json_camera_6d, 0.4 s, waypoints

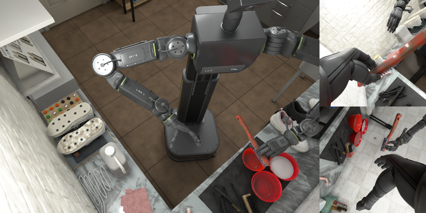R 110 173 987, 8 99 -7, 100 -8 4, 81, tips 13 -19 99, 18 97 100, 4 98 101, -11 98 98, -24 95 80. L 432 193 963, -39 60 70, 82 -12 56, 14, tips 14 -26 105, 19 -52 106, 5 -53 106, -9 -36 47, -18 -35 43. Base. Camera 1271, 0 -49 -87
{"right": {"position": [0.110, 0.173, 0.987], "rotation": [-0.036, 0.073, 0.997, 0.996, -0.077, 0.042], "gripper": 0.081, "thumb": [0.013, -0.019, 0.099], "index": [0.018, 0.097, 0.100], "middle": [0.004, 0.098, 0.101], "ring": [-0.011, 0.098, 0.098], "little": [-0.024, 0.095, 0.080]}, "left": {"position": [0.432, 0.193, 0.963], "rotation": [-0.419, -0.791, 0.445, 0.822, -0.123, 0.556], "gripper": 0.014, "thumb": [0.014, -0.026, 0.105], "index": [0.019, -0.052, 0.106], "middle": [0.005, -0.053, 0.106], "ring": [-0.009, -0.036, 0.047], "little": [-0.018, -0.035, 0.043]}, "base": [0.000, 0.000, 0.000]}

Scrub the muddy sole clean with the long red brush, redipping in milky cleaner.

{"right": {"position": [0.111, 0.173, 0.986], "rotation": [-0.038, 0.074, 0.997, 0.996, -0.076, 0.043], "gripper": 0.080, "thumb": [0.013, -0.019, 0.099], "index": [0.018, 0.097, 0.100], "middle": [0.004, 0.098, 0.101], "ring": [-0.011, 0.098, 0.098], "little": [-0.023, 0.096, 0.080]}, "left": {"position": [0.434, 0.193, 0.963], "rotation": [-0.418, -0.792, 0.445, 0.822, -0.122, 0.556], "gripper": 0.000, "thumb": [0.015, -0.050, 0.096], "index": [0.018, -0.038, 0.101], "middle": [0.004, -0.042, 0.102], "ring": [-0.009, -0.035, 0.047], "little": [-0.018, -0.035, 0.043]}, "base": [0.000, -0.003, -0.010]}
